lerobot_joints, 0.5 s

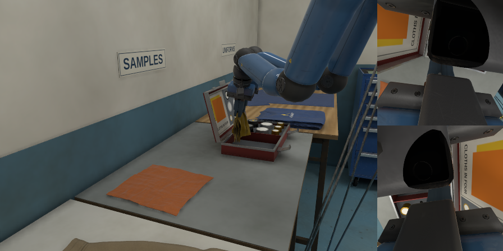R joints 8 11 100 17 -107 -106, 510 -212 171, 9 27 -96, 96 22 15, 3. L joints -41 23 82 2 -89 -37, 496 -149 170, 19 -20 -96, -96 -22 -15, 5. Torso joints 793. Base. Camera 0 891 457, 56 -78 -28, -82 -57 -3
{"right_j1.pos": 7.7, "right_j2.pos": 10.7, "right_j3.pos": 100.0, "right_j4.pos": 16.8, "right_j5.pos": -106.8, "right_j6.pos": -106.2, "right_grip.pos": 3, "left_j1.pos": -40.6, "left_j2.pos": 22.8, "left_j3.pos": 82.4, "left_j4.pos": 1.5, "left_j5.pos": -89.1, "left_j6.pos": -37.4, "left_grip.pos": 5, "t1.pos": 793.0, "forward.pos": 0.0, "left.pos": 0.0, "turn_left.pos": 0.0}

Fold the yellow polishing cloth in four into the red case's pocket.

{"right_j1.pos": 8.8, "right_j2.pos": 13.2, "right_j3.pos": 92.2, "right_j4.pos": 15.5, "right_j5.pos": -102.2, "right_j6.pos": -105.0, "right_grip.pos": 0, "left_j1.pos": -39.3, "left_j2.pos": 27.5, "left_j3.pos": 70.5, "left_j4.pos": 3.6, "left_j5.pos": -82.7, "left_j6.pos": -42.5, "left_grip.pos": 7, "t1.pos": 793.1, "forward.pos": 0.2, "left.pos": 0.2, "turn_left.pos": 0.0}
